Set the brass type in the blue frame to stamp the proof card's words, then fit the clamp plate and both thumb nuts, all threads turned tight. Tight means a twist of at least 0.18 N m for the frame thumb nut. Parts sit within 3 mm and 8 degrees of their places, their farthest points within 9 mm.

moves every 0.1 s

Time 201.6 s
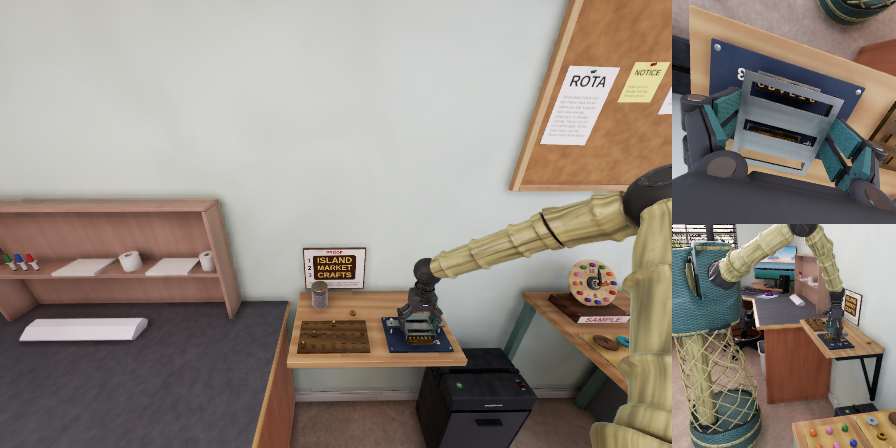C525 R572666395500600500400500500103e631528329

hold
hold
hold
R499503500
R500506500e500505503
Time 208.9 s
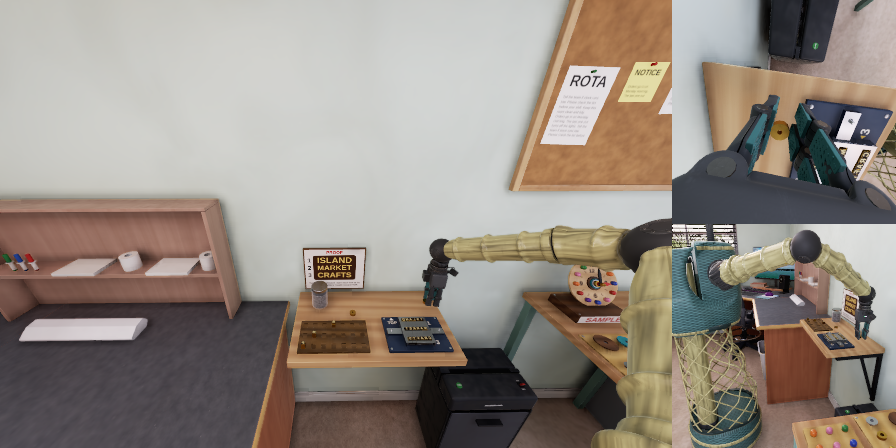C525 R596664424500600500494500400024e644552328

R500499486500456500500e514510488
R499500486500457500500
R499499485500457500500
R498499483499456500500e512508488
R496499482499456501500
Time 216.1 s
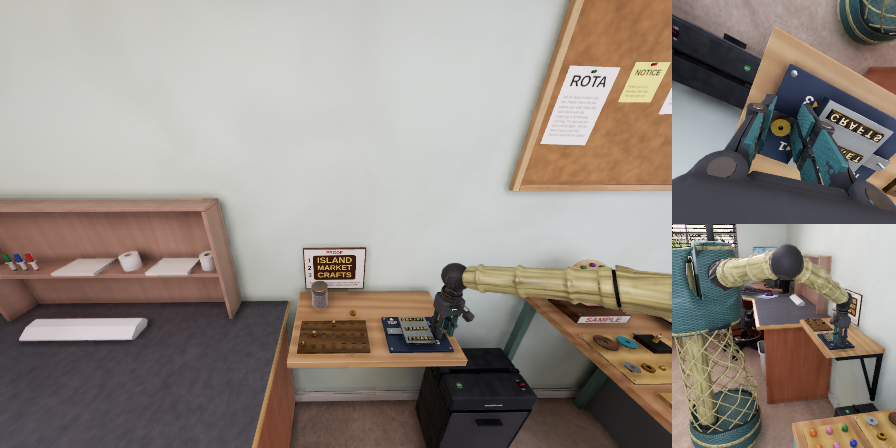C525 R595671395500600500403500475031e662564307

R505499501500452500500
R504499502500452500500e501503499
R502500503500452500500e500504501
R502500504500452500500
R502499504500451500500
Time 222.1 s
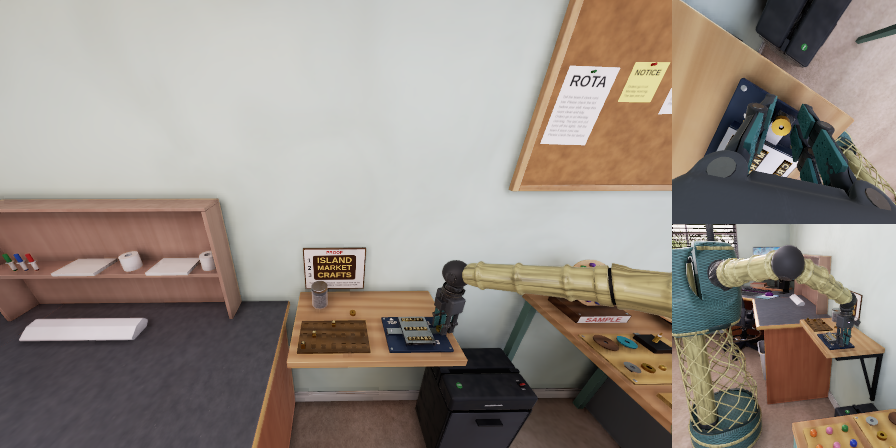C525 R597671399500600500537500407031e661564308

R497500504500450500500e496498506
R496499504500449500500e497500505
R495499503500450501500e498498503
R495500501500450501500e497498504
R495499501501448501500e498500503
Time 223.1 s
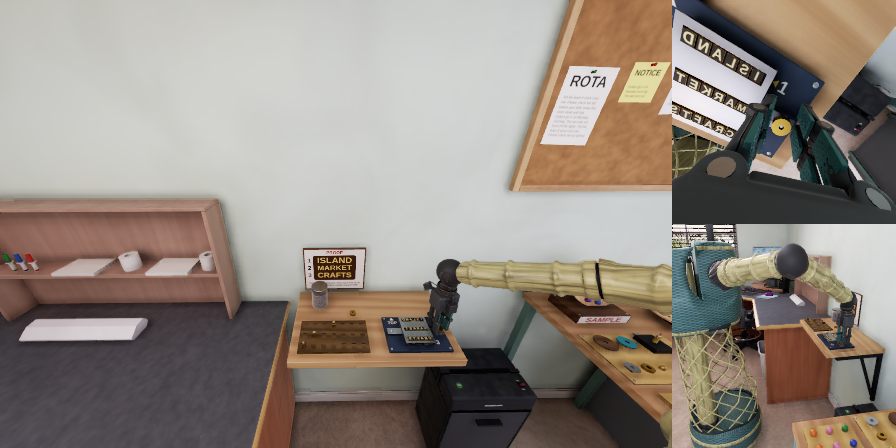C525 R594671401500600500597500524031e659563312

hold
hold
R499499500500505500469
R500499500500512500500
R502499500500528500500
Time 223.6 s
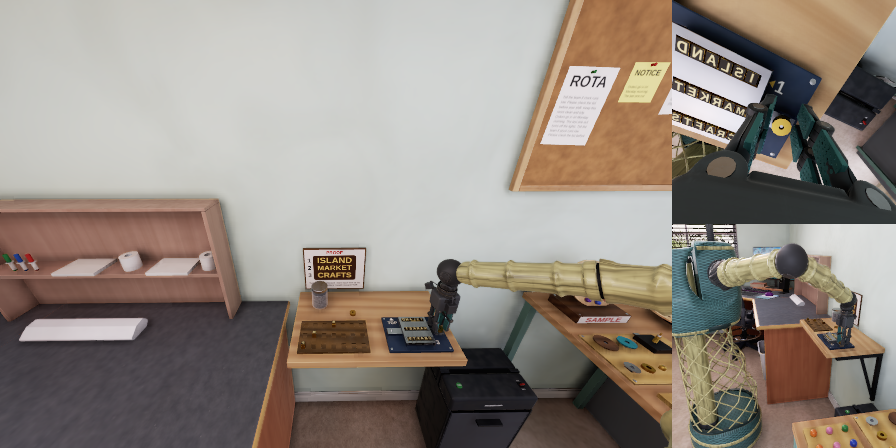C525 R594671401500600500599500510030e659563312

R504499500500544500500e503502496
R505499499500551500500e503503496
R505499498500552499500e503503496
R504499497500550499500
R503499496500550499500
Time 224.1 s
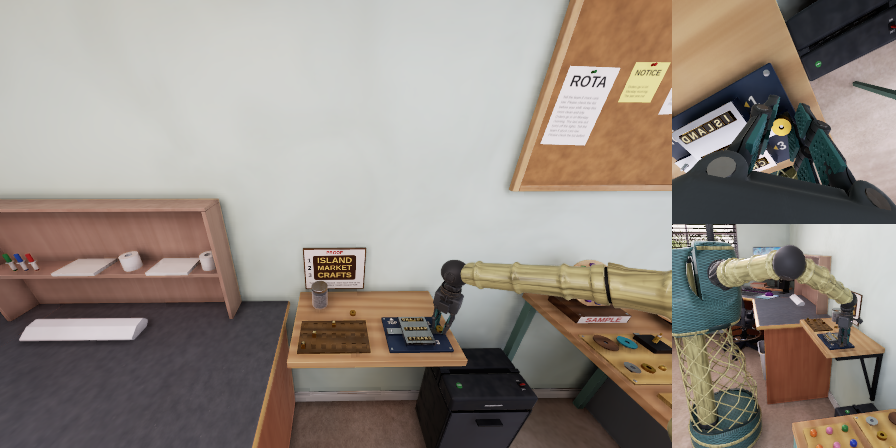C525 R597671400499600500566501425024e660564310

R503499496500550499500
R502499495500551499500e503500495
R501499495499550499500e502502497
R500499495499550499500e502502497
R499499495499551499500e501499498
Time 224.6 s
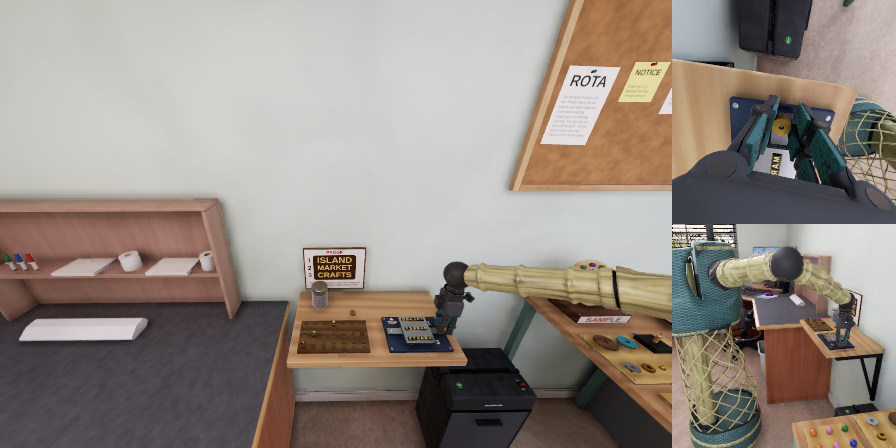C525 R598671397499600501477501403024e662565307

R498500495499550499500e500500500
R497500495499549499500
R497500496499548499500
R496500496499548499500
R495500497499549499500e499500502
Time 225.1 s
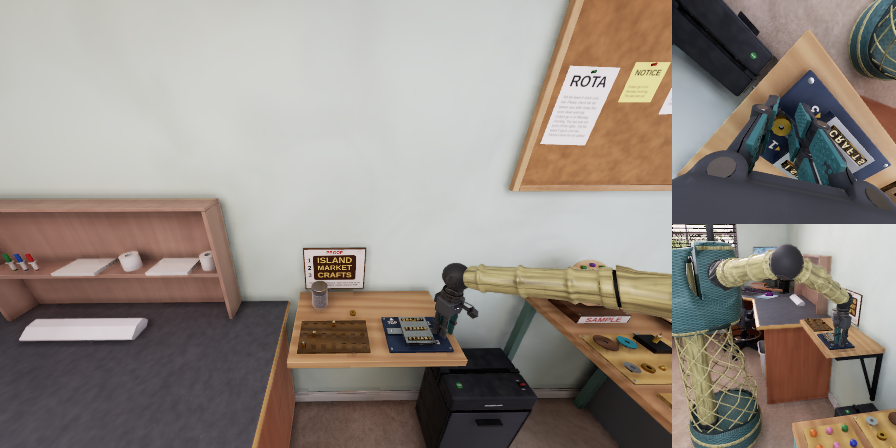C525 R596671395500600500408500460024e662564307

R495500498500549500500e498500503
R495500499500550499500e497495504
R496500499500539499500
R498500499500519500500
hold
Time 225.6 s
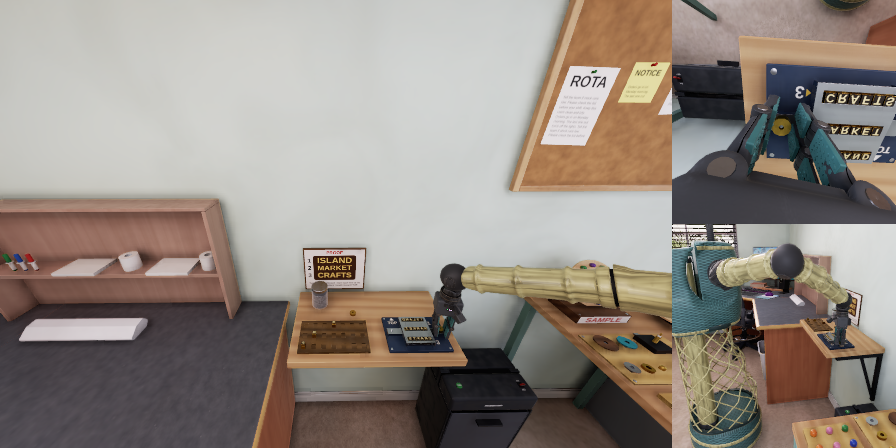C525 R594671395500600501403499523024e661563308

hold
R500500499499495500510
R501500499499487500507
R503500499500472500500
R504499500500459500500e503504496
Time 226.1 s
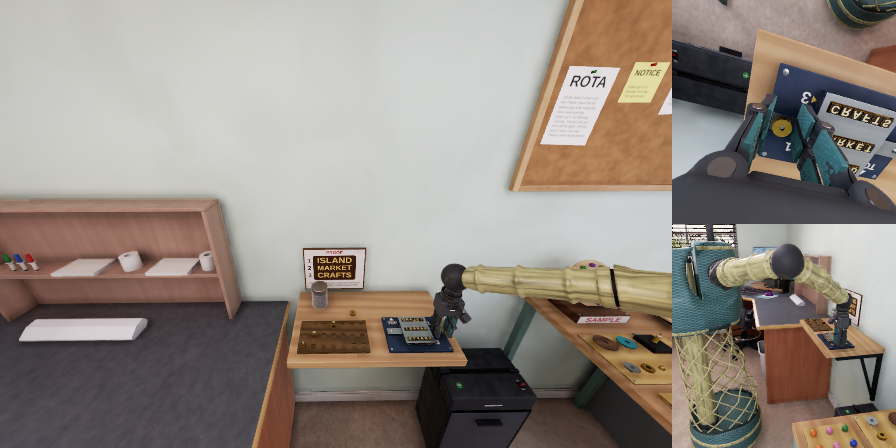C525 R595671395500600500400500493031e661563308

R504499501500453500500e502506498
R503499502500451500500
R503499502500451500500
R503499503500452501500
R502500503500452501500e501502499
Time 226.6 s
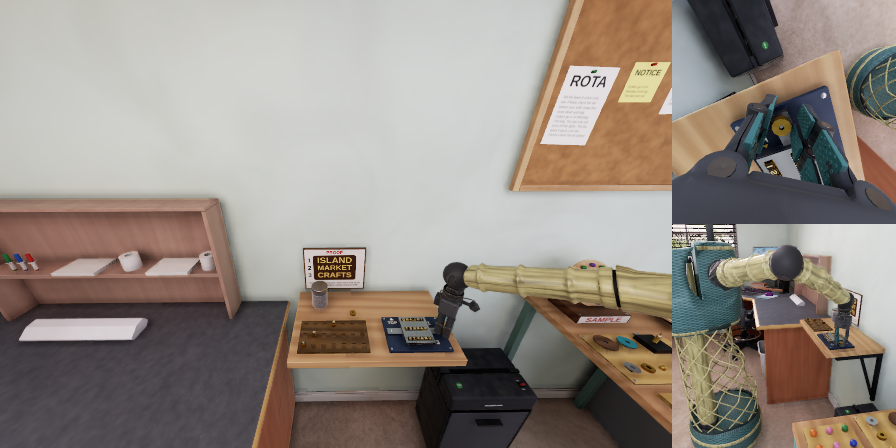C525 R597671396499600500445499417031e662564307

R501500504501451500500
R501500505501450500500
R500498506500450500500e497499505
R498499505500449500500e498501504
R497499504500450500500e497500505
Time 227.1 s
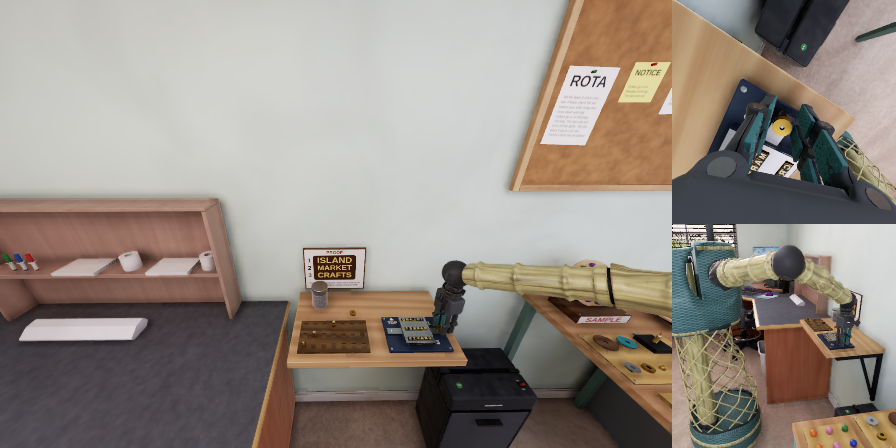C525 R598671399500600500536500407031e661564309

R497499503500449500500
R496499504500449501500
R495499503500450501500
R495499502500450501500e499501502
R495500501500449500500e499504503
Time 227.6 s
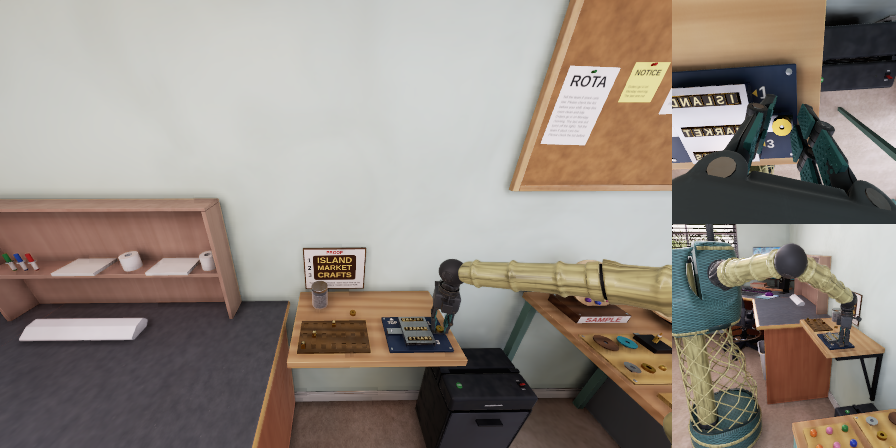C525 R596671401500600500597500476031e659563311

R495500500500448500500
R495499500500458501500
R497499499500478501500
hold
hold
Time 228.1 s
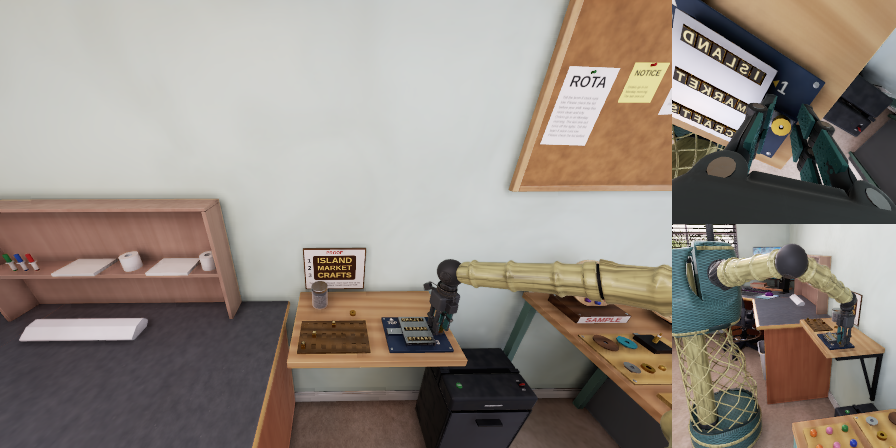C525 R594671401500600500597500524031e659564312

hold
R499500500500505500469
R500499500501513499500
R502499500501529499500
R504499499500544500500e502502497
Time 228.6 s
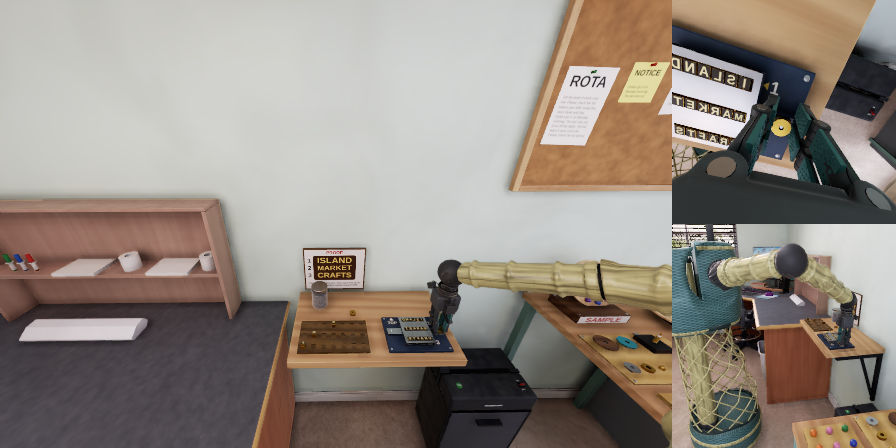C525 R595671401500600500600500492024e659563312

R504499498500551499500e503503496
R504499498500551499500e502501497
R503499497500551499500e502500497
R502499496500550499500
R502499496500550499500
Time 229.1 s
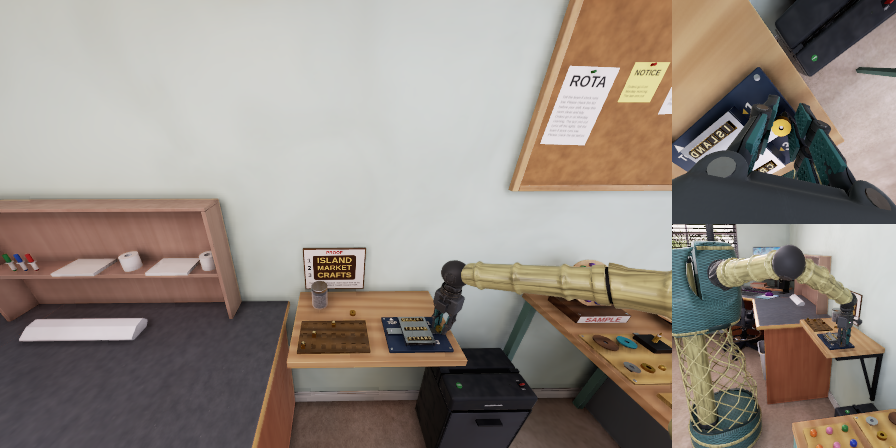C525 R597671399500600501551501414024e660564309

R501499495500551499500e501501498
R500499495499551499500e502502497
R499499495499550499500
R498499495499550500500
R497499496499550500500e500500500
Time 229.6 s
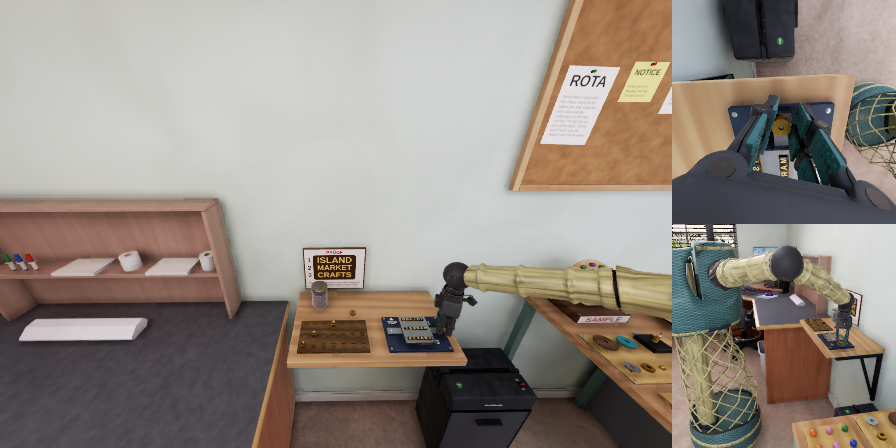C525 R597671397500600501458501409024e662564307

R497499496499549500500
R496499497499548500500
R495499497499549500500e499497501
R495500498500548500500e499498501
R495500499500549500500e498498503
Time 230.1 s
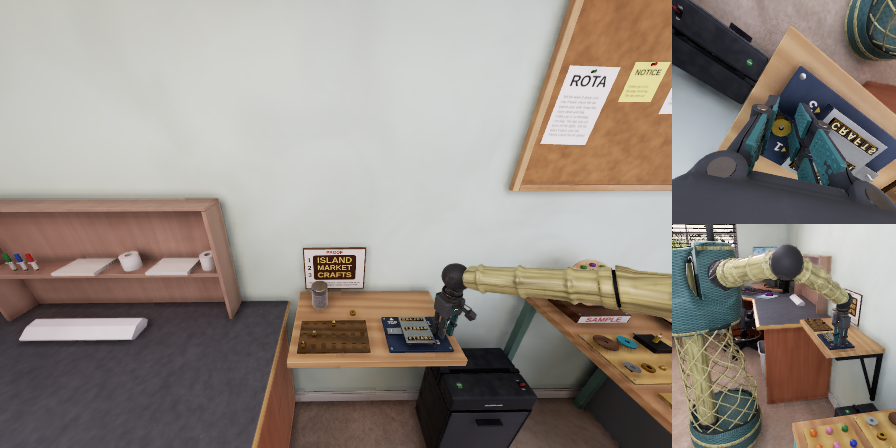C525 R595671395500600500403500478024e662564307

R494500500500550500500e497497504
R495500500500539500500e497498504
R498500500500519500500
R499500500
hold
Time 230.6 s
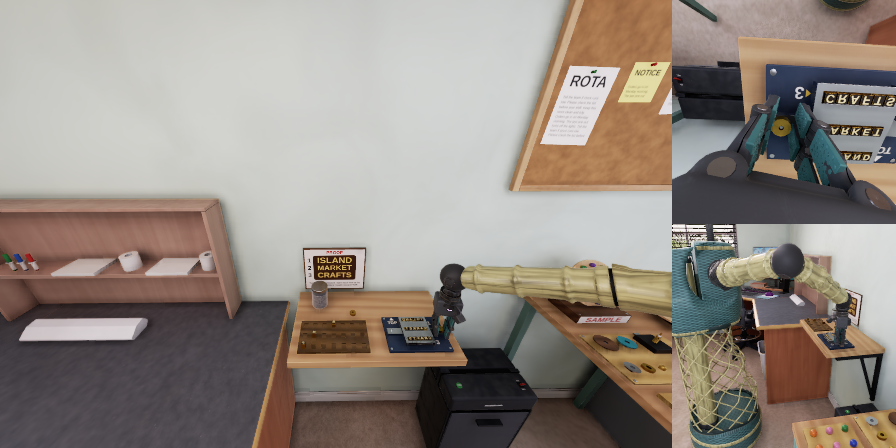C525 R594671395500600500403500523024e661563308

hold
R500500500500495500510
R501500500500487500506
R502499500500472500500
R504499500500458500500e502505498
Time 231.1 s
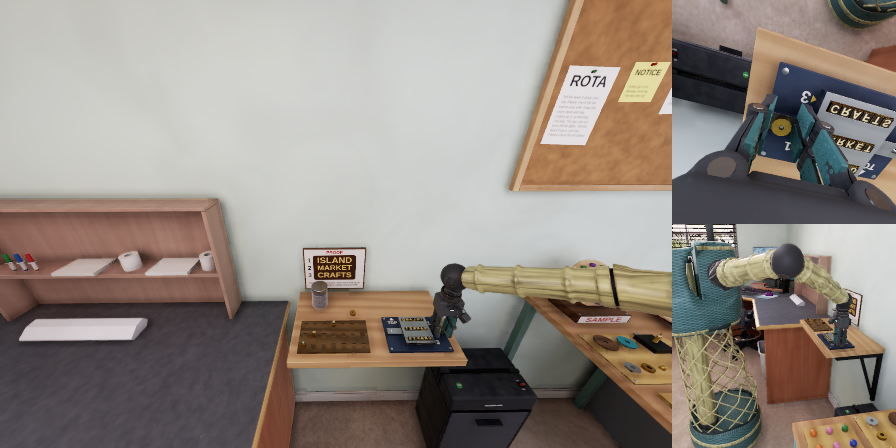C525 R595671395500600500400500492030e661563308

R504499500500451500500e502505498
R504500501500451500500e501503499
R503500503500451500500e501502499
R503500503500452500500
R502499503500452501500
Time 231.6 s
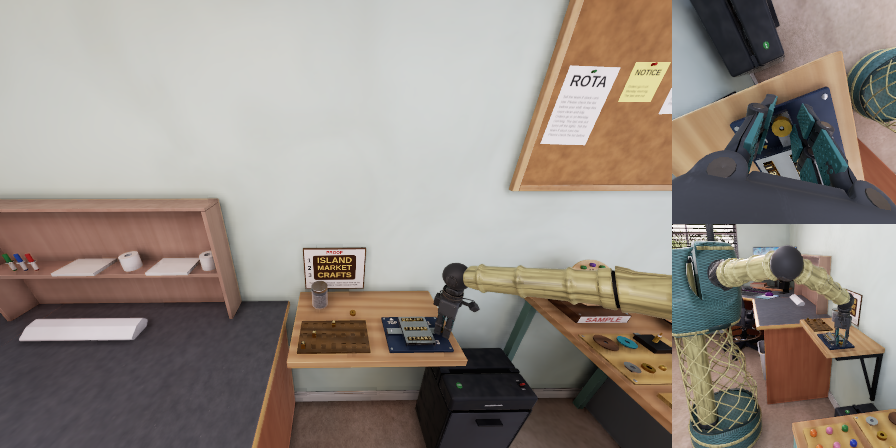C525 R597671396500600500446500416030e662565307

R501498504500451501500
R501499505500450500500e499500502
R500500505500450500500e498502504
R499500505500450500500e497500505
R498499504500449500500e498498503
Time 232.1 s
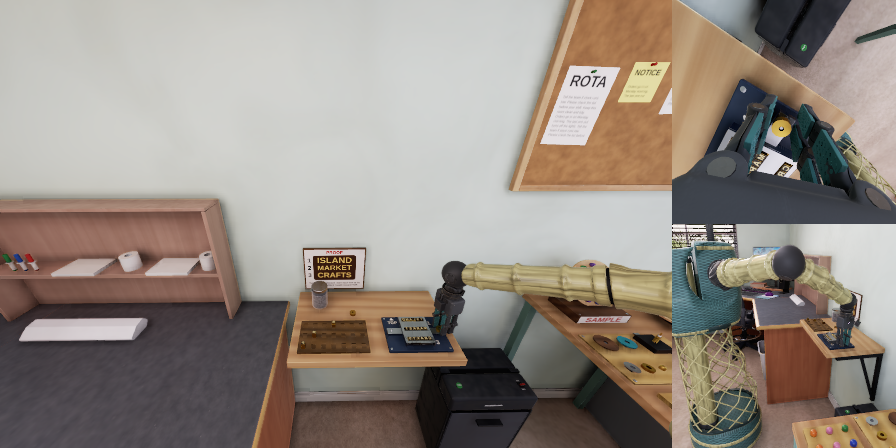C525 R598671399500600500537500407030e661564309

R496499504501449501500
R495499503500450501500
R495499503500449500500e496498506
R495499502500450500500e498502504
R495500501500449501500
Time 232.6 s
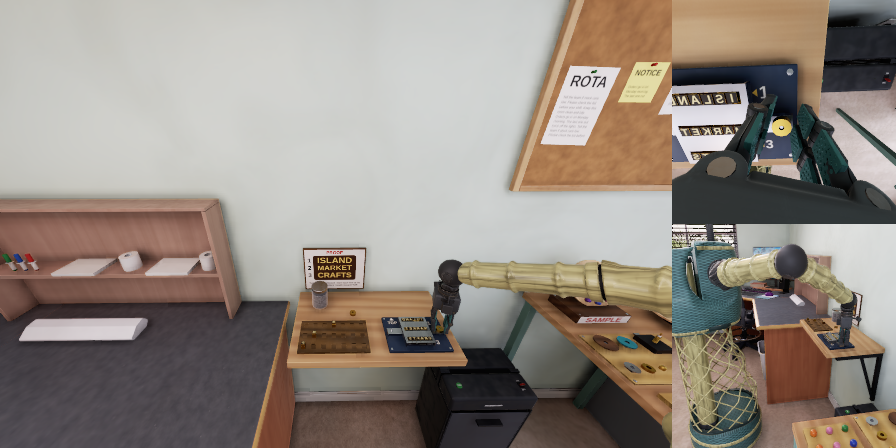C525 R595671401500600500597500477030e659564312

R495499500500448501500
R495499499500459500500
R497499499500481500500
hold
hold
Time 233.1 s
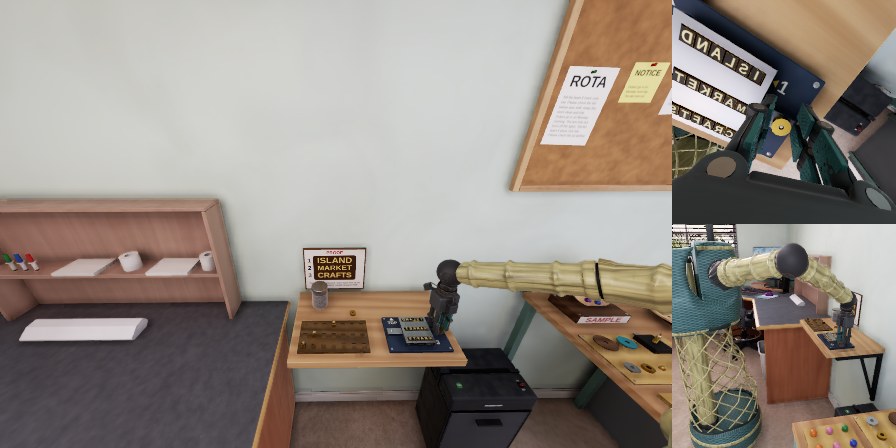C525 R594671401500600500597500524030e658563313

hold
R499499500501505500470
R500499500501512500500
R502500500500529500500e502504498
R504500500500545500500
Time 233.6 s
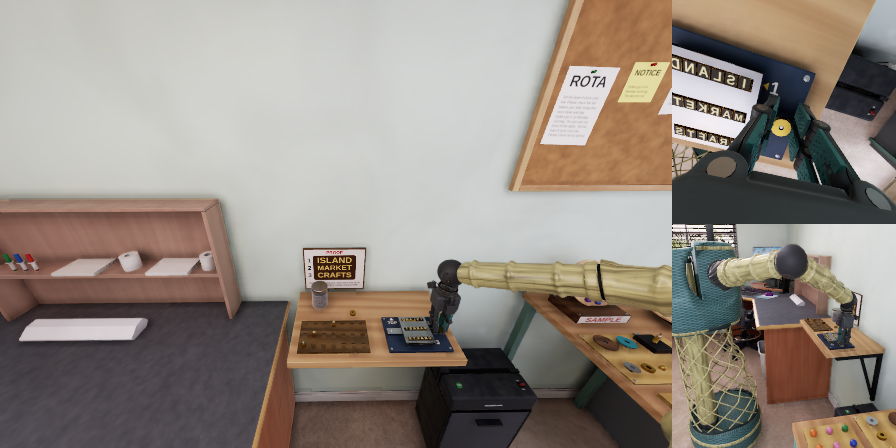C525 R595671401500600500600500493024e659563312

R504500498500551500500
R504500498500551499500
R504500497500550499500e503502496
R503500496500551499500e504504495
R502500495500551499500e502502497
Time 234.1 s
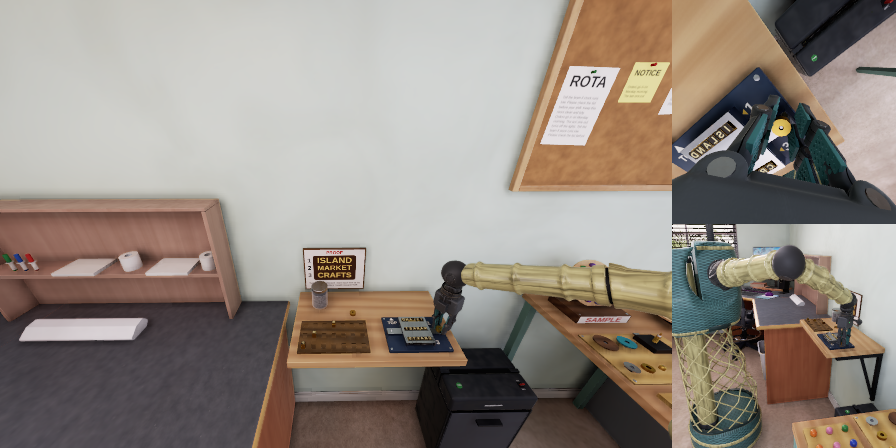C525 R597671400500600501550501414024e661564309

R501500495500550499500e501500498
R500500495499550500500e501500498
R499500495500550500500e501500498
R498500495500551500500e502501497
R497500495499550500500e502501497
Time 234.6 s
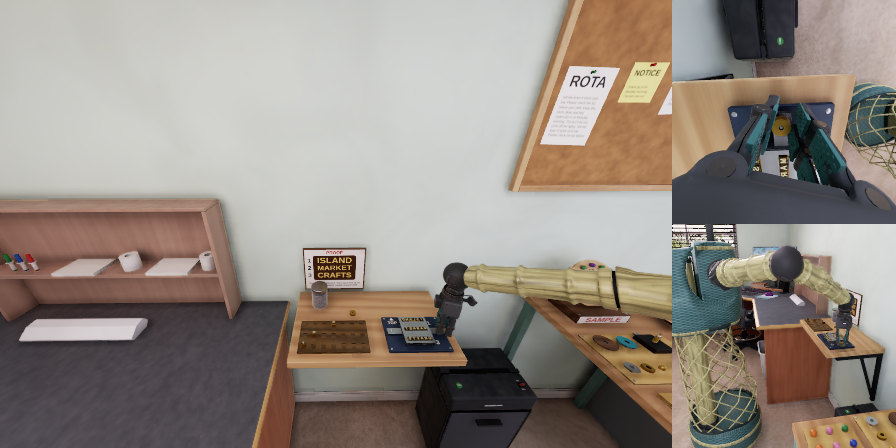C525 R597671397500600501459501409024e662565307

R496500496499549500500
R496500496500548500500
R495500497500549500500e499497501
R495500498499549500500e498499503
R494500499499549500500e498498503
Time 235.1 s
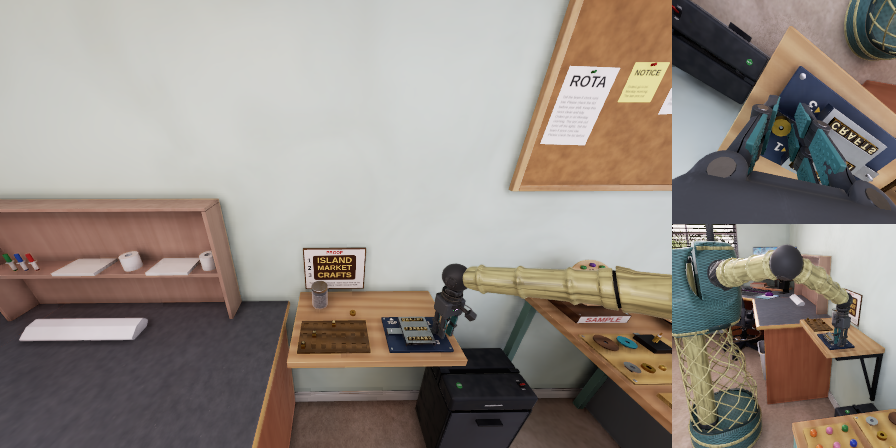C525 R595671395500600500402500478024e662564307

R494500500500550499500e497495504
R495500500500539499500e497496504
R497500500500519499500
R499500500
hold
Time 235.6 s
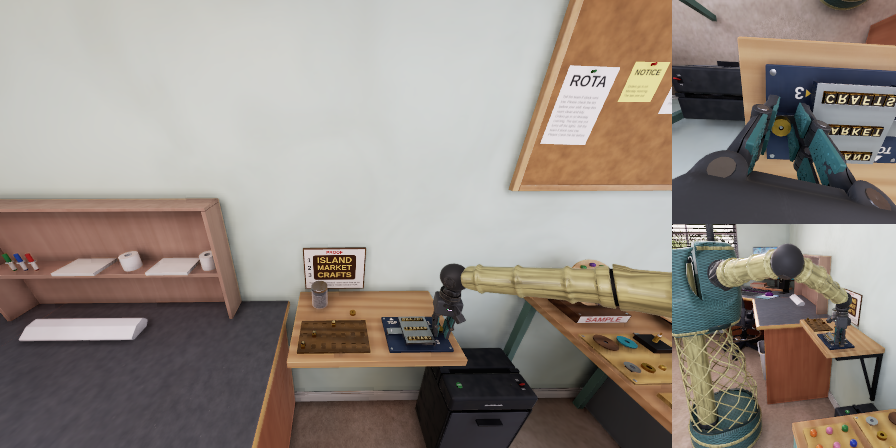C525 R594671395500600501403500523023e661563308

hold
R500500500499495500510
R501500500499487500507
R502500500500473499500
R503499500500459499500
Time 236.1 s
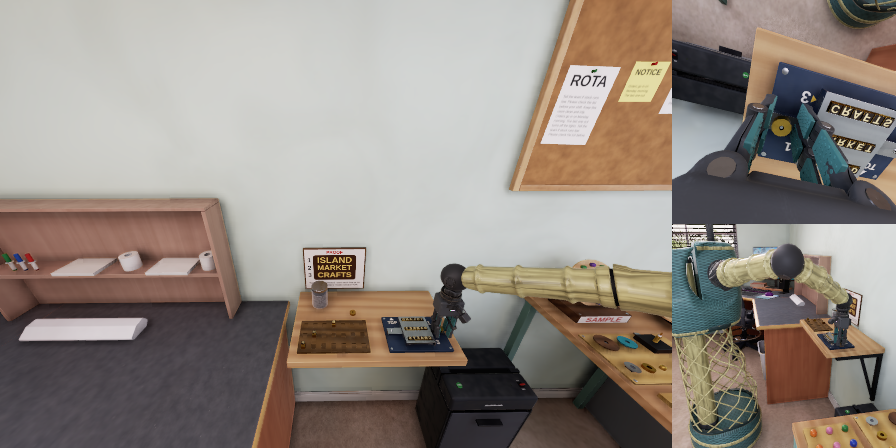C525 R595671395500600500400500493031e661563308

R504499500500452500500e503505497
R504499501500451500500e503506497
R504500502500452500500e502503498
R503500503500452501500
R502499504500452501500
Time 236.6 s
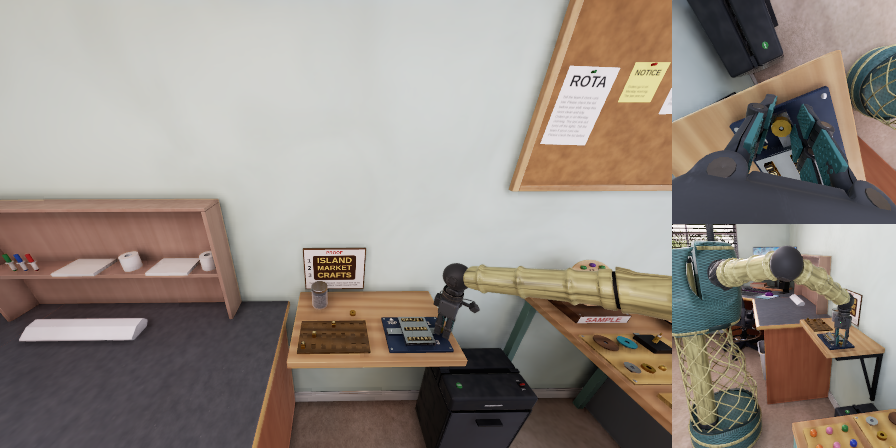C525 R597672396500600500445500417031e662565307

R501498504500451500500
R501499505501450500500e498500503
R500500505501450500500e499502502
R499500505500449500500e498502504
R498499504500449500500
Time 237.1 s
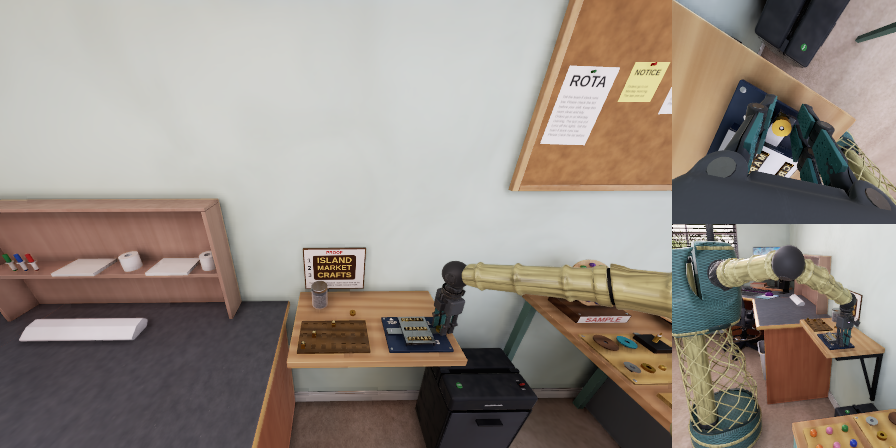C525 R597671399500600500536500407031e661564309

R496499504500449500500
R495499504500450500500
R495499503500450500500e497501505
R496500502500450501500
R496500501500449501500
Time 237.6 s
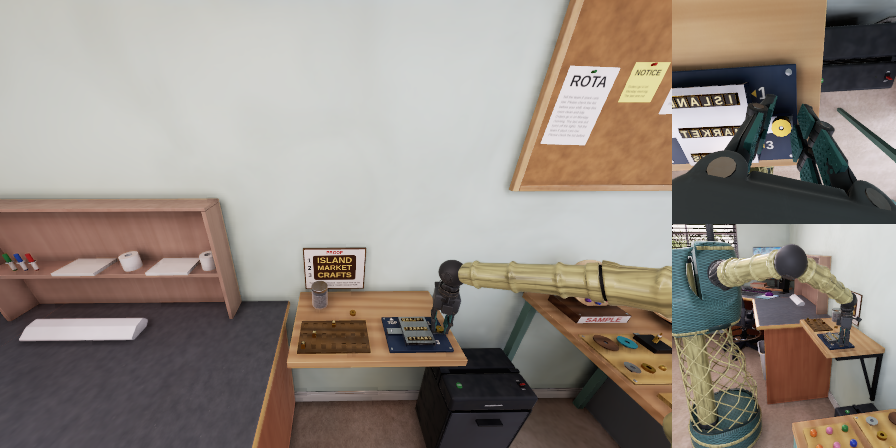C525 R596672401500600500597500475031e659564311

R494499500500448500500
R494499499500457500500e499501502
R496499499500478500500
hold
hold
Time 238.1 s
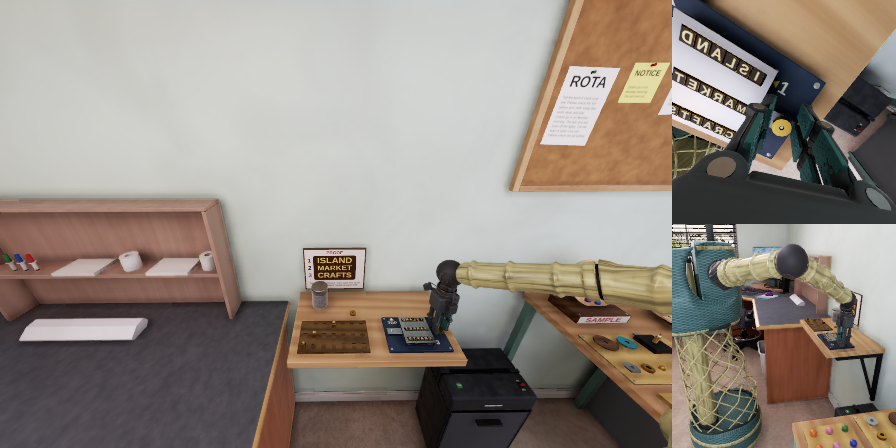C525 R594671401500600500597500524031e659564313

hold
R500499500500505500469
R501499500500513500500
R502499499500529500500
R504499499500544500500e502501497
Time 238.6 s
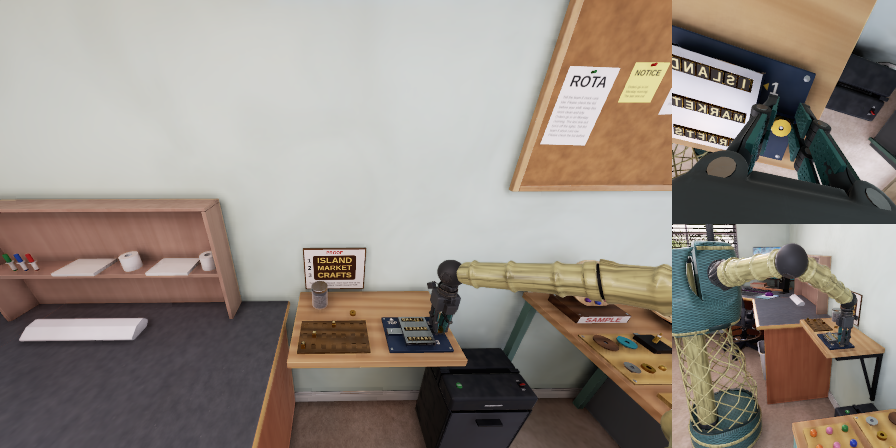C525 R595672401500600500600500493024e659563312

R505499498500551500500e502502497
R504499497500552499500e503503496
R504499496500550499500
R503499496500551499500
R502499495500550499500
